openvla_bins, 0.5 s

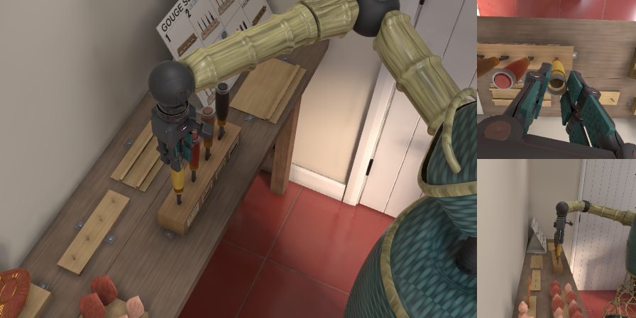R -134 -8 1533, -2 58 81, -65 61 -46, 24. Base. Camera 1497, 3 -58 -81

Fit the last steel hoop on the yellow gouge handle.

128 133 135 128 128 128 0 128 128 128
